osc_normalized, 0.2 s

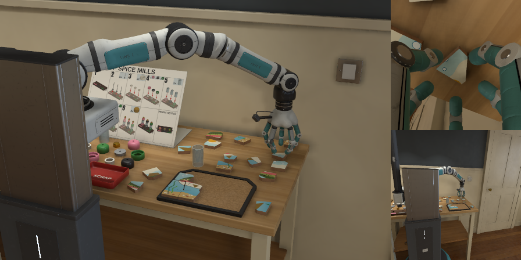R 506 -569 46, 0 0 -100, 90 -43 0, 59, tips 0 -37 147, 36 -12 147, 22 31 146, -22 31 146, -36 -11 146. Base. Camera -1044 -851 781, 85 34 -40, 37 -93 -1

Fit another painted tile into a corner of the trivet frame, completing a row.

[-0.005, 0.003, -0.058, 0.000, 0.000, 0.000, 0.30, 0.000, 0.025, 0.000, -0.025, 0.005, 0.000, -0.013, -0.012, 0.000, 0.014, -0.018, 0.000, 0.018, 0.006, 0.000, 0.000, 0.000, 0.000]
